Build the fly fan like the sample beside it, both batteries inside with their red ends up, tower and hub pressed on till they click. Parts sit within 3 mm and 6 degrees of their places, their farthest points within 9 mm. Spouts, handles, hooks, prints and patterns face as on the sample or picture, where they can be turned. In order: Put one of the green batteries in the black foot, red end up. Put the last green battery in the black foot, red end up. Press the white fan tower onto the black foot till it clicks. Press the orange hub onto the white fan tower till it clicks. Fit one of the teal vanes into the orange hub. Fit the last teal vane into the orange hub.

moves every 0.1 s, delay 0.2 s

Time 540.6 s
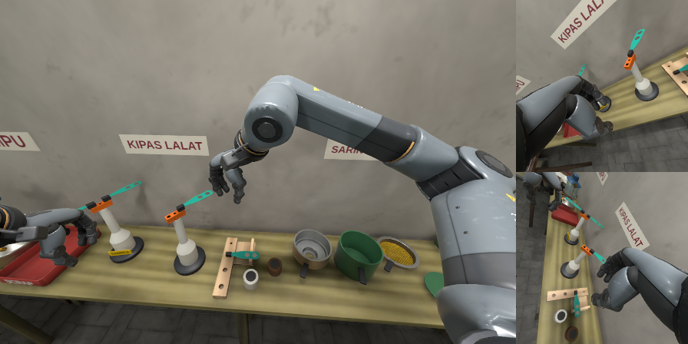C531 R486563331500600503424499565033t517522623i526572624m506572624r487540566e587542313 L406586311496600500519500402034t517478623i526428625m506428625r487460567e373563206

R514492491498500500500 L532522528501503500500e499529546
R509494494 L535523530501504501500
R506497497 L539524530501504501500
L539524529501504502500
L537524528501504502500
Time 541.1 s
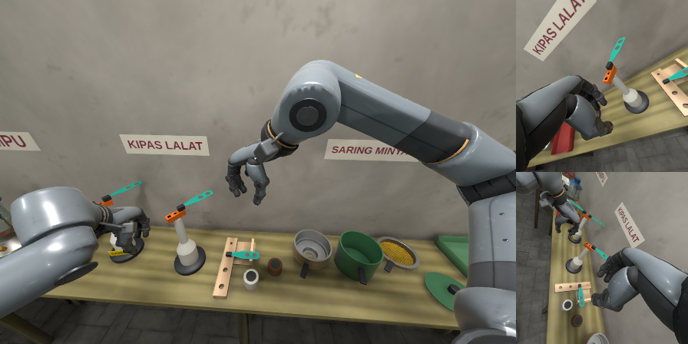C531 R495559325500600500424500565033t517522623i526572624m506572624r487540566e598540304 L424598326494600500513501401034t517478623i526428625m506428625r487460567e373569230

L536525528501504501500
L535526528501504501500
L535528527501504502500
L534529527501504502500
L534531526501504501500
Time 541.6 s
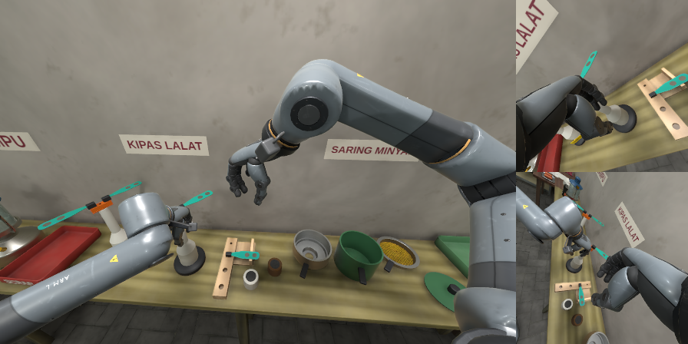C531 R496559325500600500424500565033t517522623i526572624m506572624r487540566e598540304 L444612342491600502506502400034t517478623i526428625m506428625r487460567e383583253

L531533525501504501500e525511523
L529535524501504501500
L526538522501503501500
L524541519501503501500
L519544516501503501500
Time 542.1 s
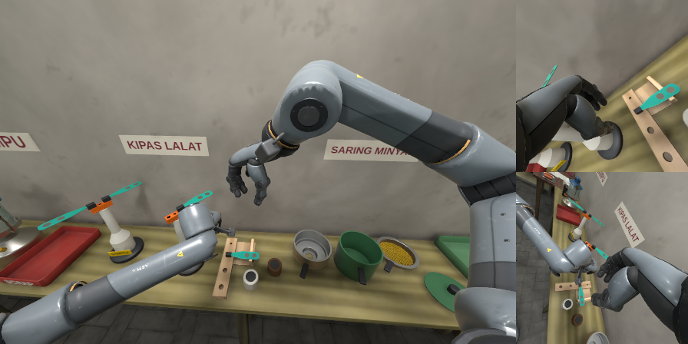C531 R495559325500600500424500565033t517522623i526572624m506572624r487540566e598540304 L462630356488599503498503400034t517478623i526428625m506428625r487460567e398591268

L514544512501503500500
L507540507500502500500e512511501
L502533503500501500500
L499523501
L498515500
